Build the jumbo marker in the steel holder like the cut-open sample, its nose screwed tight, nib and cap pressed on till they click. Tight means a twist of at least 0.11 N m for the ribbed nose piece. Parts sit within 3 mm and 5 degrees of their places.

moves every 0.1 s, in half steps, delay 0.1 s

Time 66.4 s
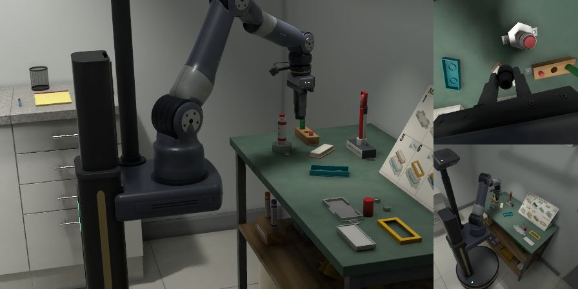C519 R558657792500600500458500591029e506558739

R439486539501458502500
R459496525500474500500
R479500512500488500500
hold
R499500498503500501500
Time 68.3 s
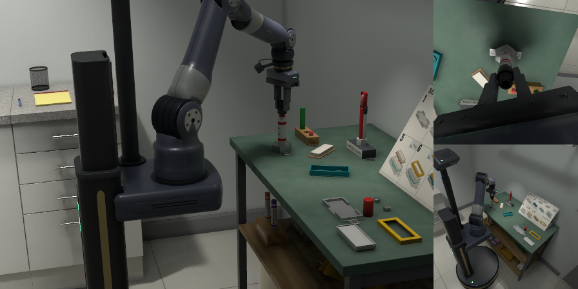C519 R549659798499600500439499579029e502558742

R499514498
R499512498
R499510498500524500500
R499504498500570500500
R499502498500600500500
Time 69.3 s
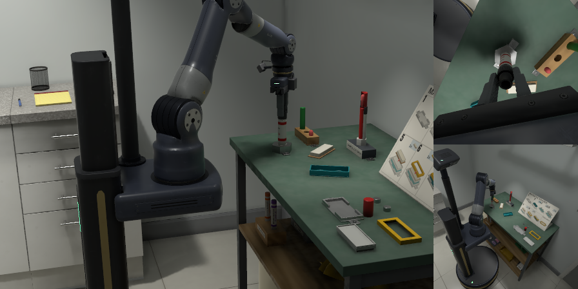C519 R549662798500600500557500582029e503559743

R499502498500614500500
R501502497502614499500
R501502497502612499500
R501502497502612499500
R502502499502614499500
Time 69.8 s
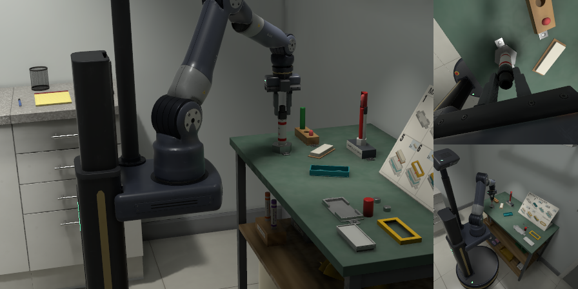C519 R549662798500600500600500492029e503559743

R502502499502614499500
R501502497500614500500
R501502497500612500500
R501502497500612500500
R501502497500612500500
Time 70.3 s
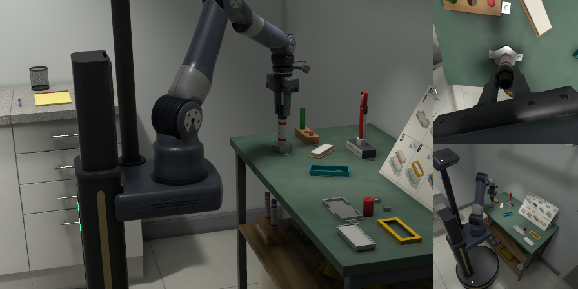C519 R549662798500600500542500409029e503559743

R501502497502612499500
R499502498502614499500
R499502498500612500500
R499502498500612500500
R499502498502612499500
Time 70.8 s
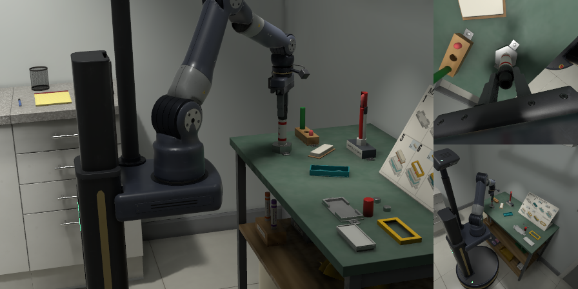C519 R550662798500600499443499418029e503559743

R499502498502612499500
R499502498502612499500
R501502497502612499500
R501502497502614499500
R501502497502612499500
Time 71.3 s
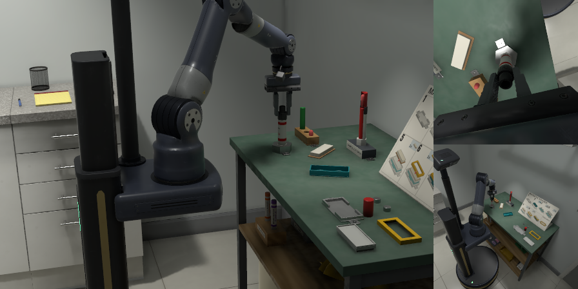C519 R549662798500600499400500508029e503559743

R499502498502588499500
R501500497502544499500
hold
hold
R499500498499500498510
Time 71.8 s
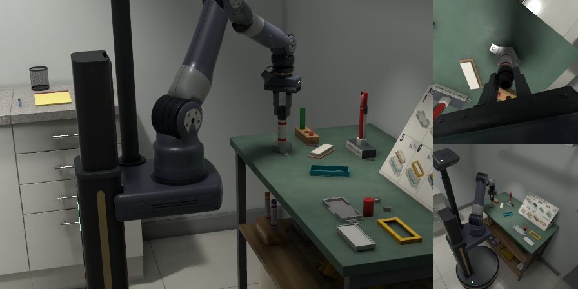C519 R549662798499600500411499546029e503559743

R499500498499500498509
hold
hold
R499498498500492500500
R499498498500454500500
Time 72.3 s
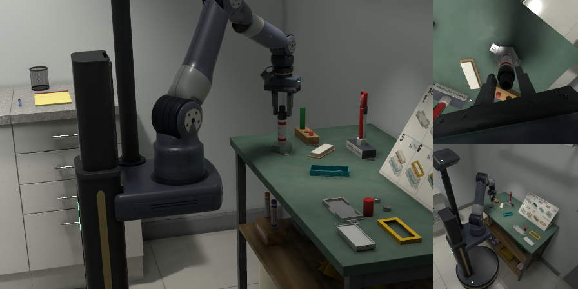C519 R549662798500600500410500544038e503559743

R499500498500412500500
R501500497500394500500
R501498497500390500500
R499498498500388500500
R499498498500388500500
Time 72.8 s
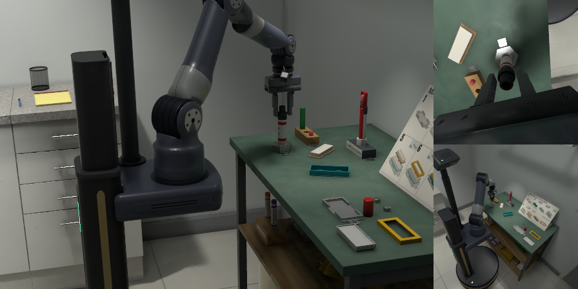C519 R549662798500600500412500453038e503559743

R499498498500390500500
R499498498500390500500
R499498498500388500500
R498498496500388500500
R498498496500388500500
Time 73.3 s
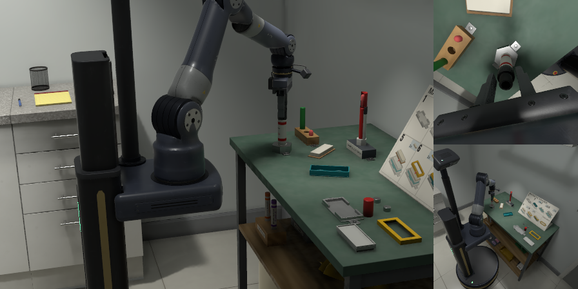C519 R549662798500600500496500400038e503559743

R501498497500388500500
R501498497500390500500
R499500498500390500500
R499498498500388500500
R499498498500388500500
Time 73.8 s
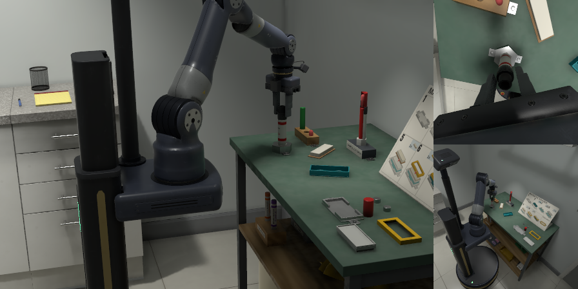C519 R549662798500600500584500446038e503559743

R498498496500388500500
R498498496500390500500
R499498498500390500500
R499498498502390499500
R499500498502388499500
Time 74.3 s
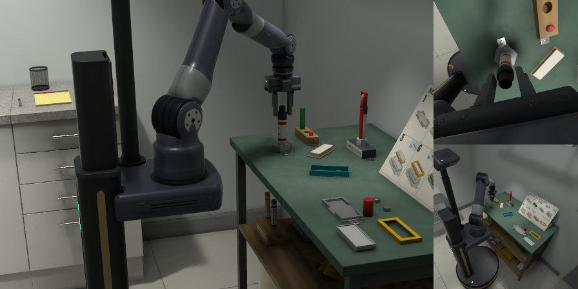C519 R549662798500600500589500545038e503559743

R501498497499388498500
R501498497499388498500
R499498498500388500500
R498498496500388500500
R499498498500388500500
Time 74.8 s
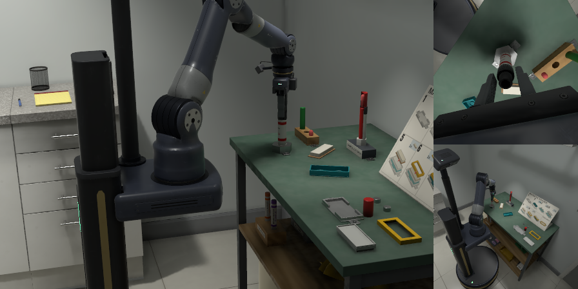C519 R549662798500600500505500600038e503559743

R499498498500390500500
R499500498500398500500
R498500496500434500500
hold
hold
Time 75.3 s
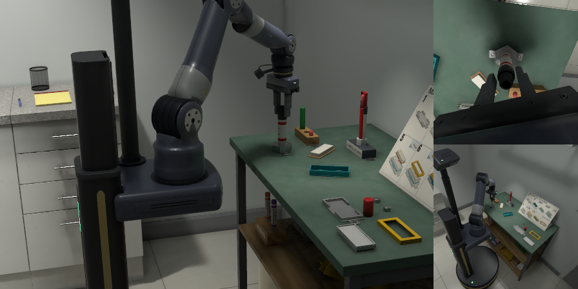C519 R549662798500600499439500579038e503559743

hold
R501498497502500499500
R501498497502500499462
R499498498
hold
hold
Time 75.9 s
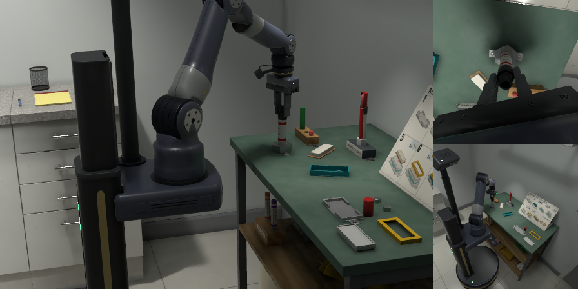C519 R549662798500600500439500579029e503559743

R499498498500508500500
R499500498500546500500
R499500498500588500500
R499502498502608499500
R499502498502610499500
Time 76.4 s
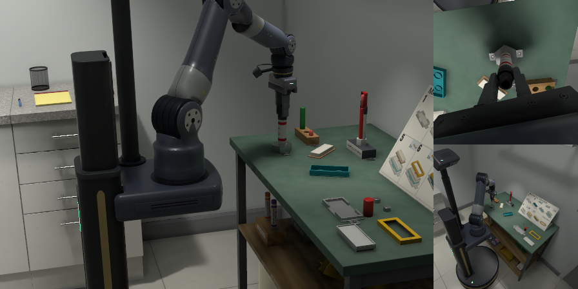C519 R549662798500600500479500598029e503559743

R499500498502610499500
R499500498503612501500
R499500498503612501500
R500500500502612499500
R500500500502612499500
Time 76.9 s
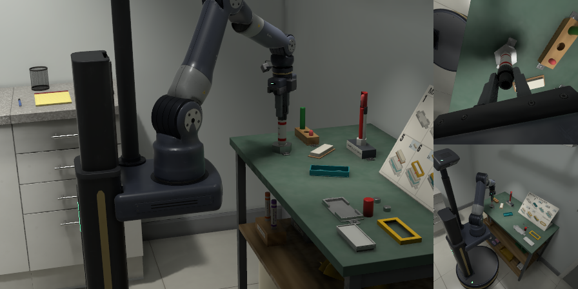C519 R549662798500600499574500567029e503559743

R502500499502610499500
R502500499502612499500
R502500499502610499500
R501500497502612499500
R501500497501612497500
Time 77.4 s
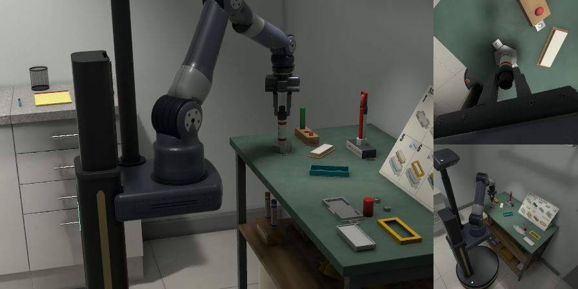C519 R549662798499600499596501470029e503559743

R501500497499612498500
R501500497499610498500
R501500497500612500500
R501500497499612498500
R501500497499610498500
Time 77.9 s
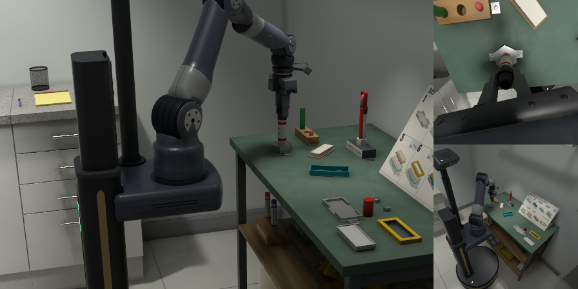C519 R549662798499600500522500402029e503559743

R501500497500610500500
R501500497500612500500
R499500498500612500500
R499500498500610500500
R499500498502610499500
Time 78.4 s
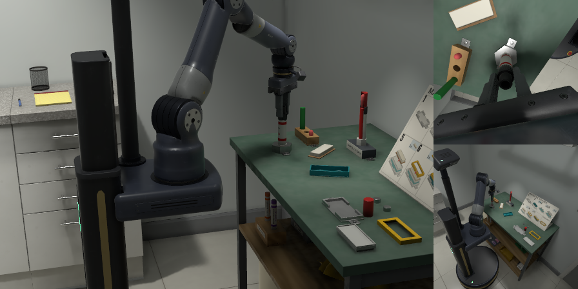C519 R549662798499600500427499432029e503559743

R499500498502612499500
R499500498500612500500
R499500498500614500500
R499500498502604499500
R501500497502566499500
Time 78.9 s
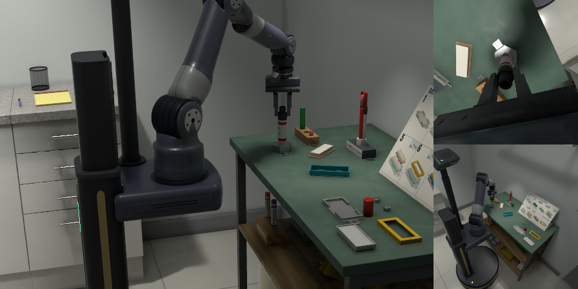C519 R549663798500600500404500528029e503559743

R501500497
hold
hold
R499500498500500500510
R499500498500500500508
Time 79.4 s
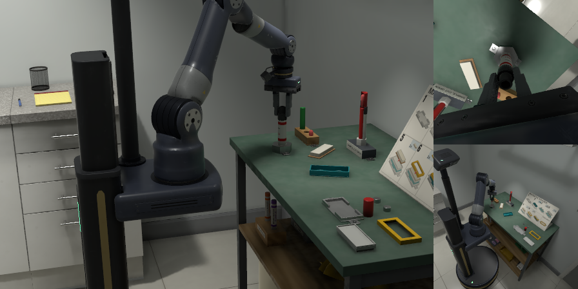C519 R549663798500600500411500546030e503559743

hold
hold
R499498498502476499500
R499498498500432500500
R500498496499400498500
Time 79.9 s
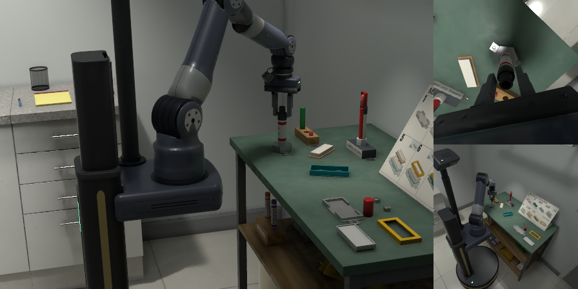C519 R549663798500600500403500524037e503559743

R501498497500390500500
R499498498500388500500
R499498498500390500500
R498498496500388500500
R499498498500388500500
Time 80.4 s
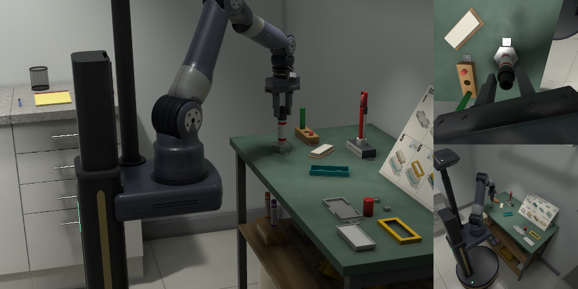C519 R549663798500600500430500428037e503559743

R499498498500390500500
R499498498500388500500
R499498498500388500500
R499498498500388500500
R500500496500388500500
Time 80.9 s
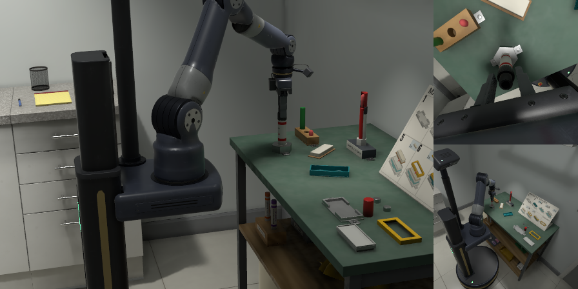C519 R549662798500600500527500404037e503559743

R500500496500390500500
R499498498500388500500
R499498498500388500500
R499498498500390500500
R499498498500388500500
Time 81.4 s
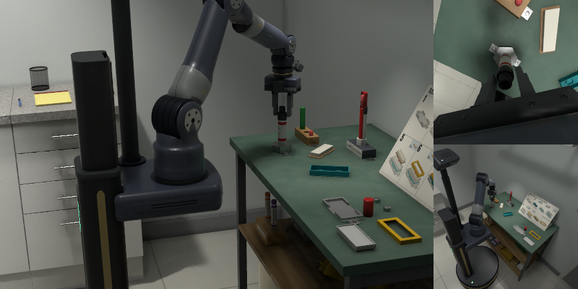C519 R549663798500600500597500474037e503559743

R499498498500388500500
R499498498502390499500
R501498497502388499500
R500498496499388498500
R498498496499388498500
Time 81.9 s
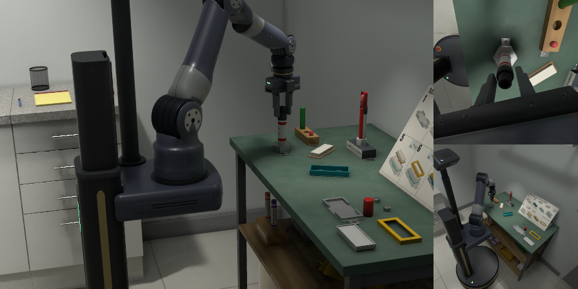C519 R550662798500600500570500571037e503559743

R499498498500390500500
R499498498500390500500
R499500498500388500500
R499498498500388500500
R499498498500388500500
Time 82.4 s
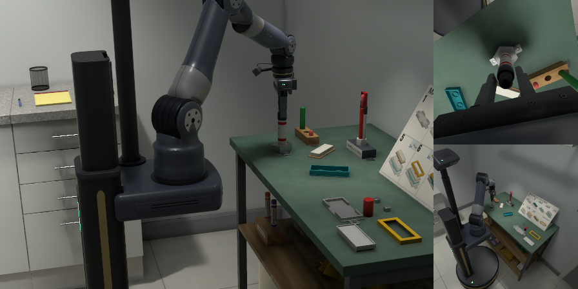C519 R549662798500600500474500597037e503559743

R498498496500414500500
R498498496502456499500
hold
R501498497500500500500
hold
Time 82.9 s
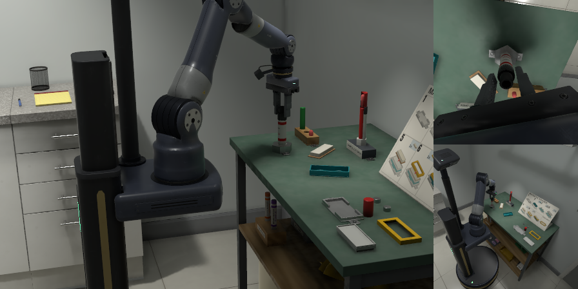C519 R549662798500600500439500579037e503559743

R499500498
hold
hold
R496500497
hold
hold
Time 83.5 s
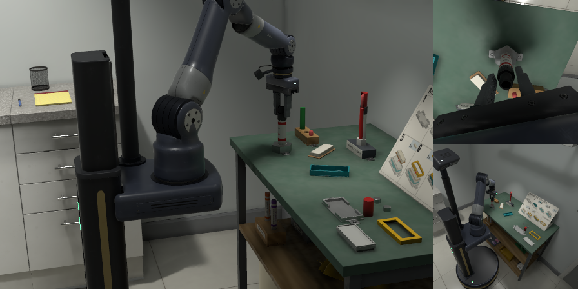C519 R549663798500600500439500579037e503559743

hold
R499498498500500500463
hold
hold
hold
R499500498500526500500
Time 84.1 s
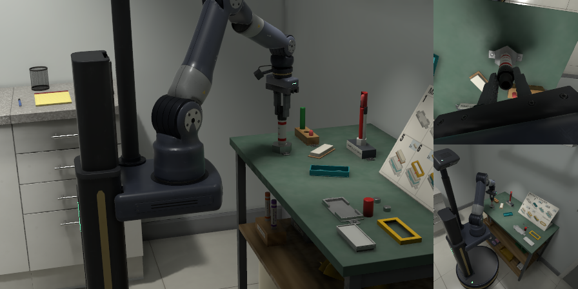C519 R549663798500600500439500579029e503559743

R499502498500570500500
R499502498500600500500
R501502497500610500500
R501502497500612500500
R499502498500612500500
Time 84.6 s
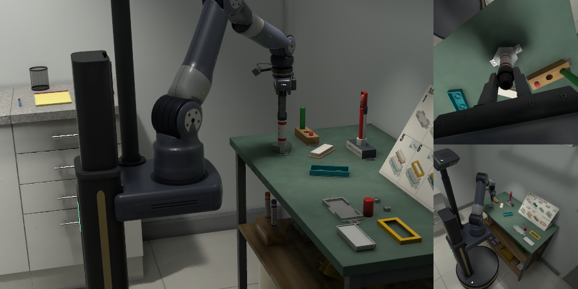C519 R549663798500600500520500598029e503559743

R499502498500612500500
R499502498500612500500
R501502497500614500500
R501502497500612500500
R500502496500612500500
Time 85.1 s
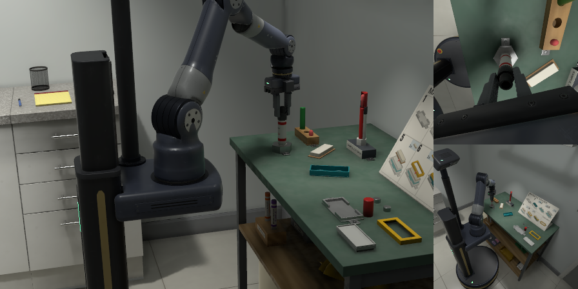C519 R549663798500600499595500532029e503559744

R498502496500610500500
R498502496500612500500
R499502498500612500500
R499502498501614502500
R498502496503612501500
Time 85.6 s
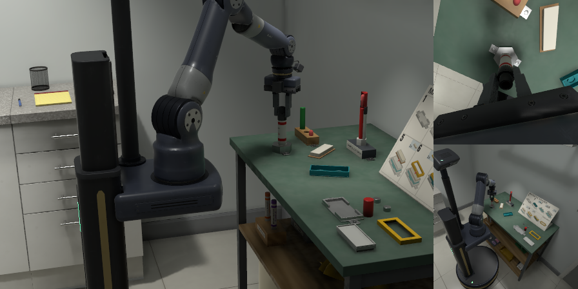C519 R549663798500600499575500434029e503559744

R498502496502612499500
R499502498500614500500
R499502498501612502500
R498502496503612501500
R498502496502612499500
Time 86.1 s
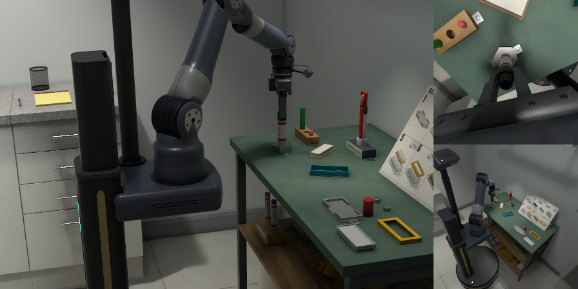C519 R549663798500600500481500402029e503559743

R499502498500610500500
R499502498501612502500
R499502498502612499500
R499502498502612499500
R499502498502610499500
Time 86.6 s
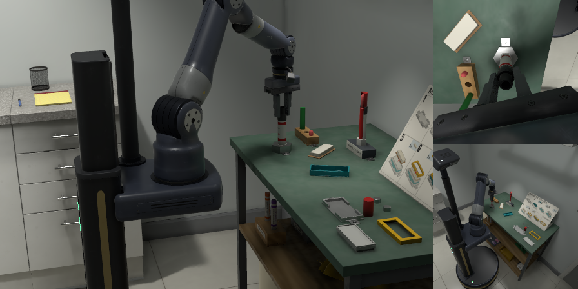C519 R549663798500600500406500467029e503559743

R499502498502614499500
R499502498502614499500
R499502498500586500500
R499500498500544500500
hold
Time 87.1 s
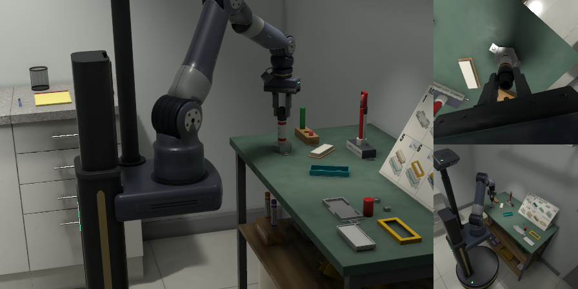C519 R549663798500600500411500546029e503559743

hold
R499500498500500500510
R499500498500500500508
hold
hold
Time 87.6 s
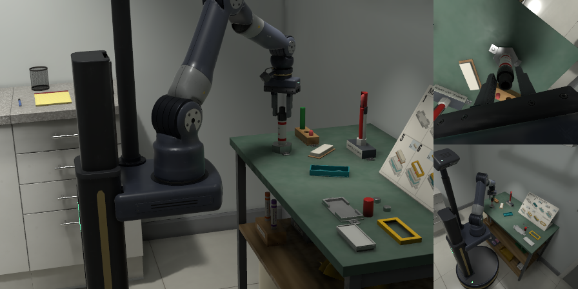C519 R549663798500600500411500546037e503559743

R501500497502492499500
R501498497502454499500
R499498498500414500500
R499498498500394500500
R499498498500390500500
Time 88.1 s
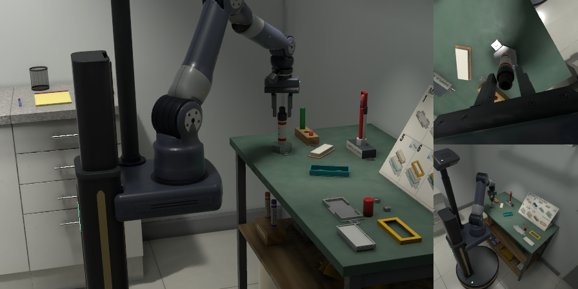C519 R549663798500600500400500495037e503559743

R501496497500390500500
R499498498500392500500
R499498498500390500500
R498498496500390500500
R500498496500390500500
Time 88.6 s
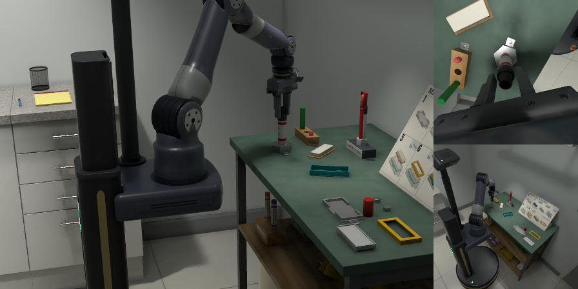C519 R549663798499600500452500412037e503559743

R501498497500390500500
R499498498500392500500
R499498498500400500500
R499498498502438499500
R499498498502478499500
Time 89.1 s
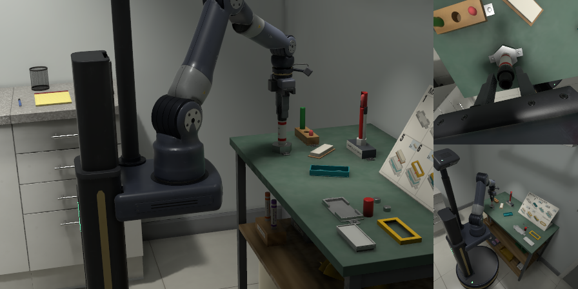C519 R549663798499600500538500407037e503559743

R498498496500496500500
hold
R499500498500500500463
hold
hold
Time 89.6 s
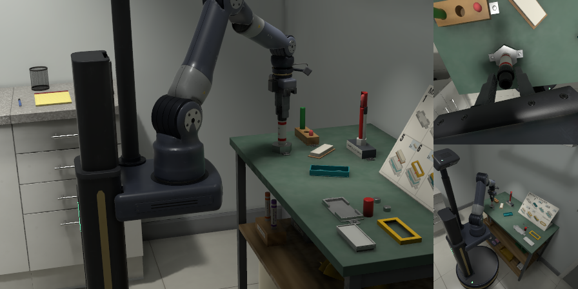C519 R549663798500600500540500408029e503559743

hold
R501498497500506500500
R501500497500536500500
R499500498500568500500
R499502498499580498500
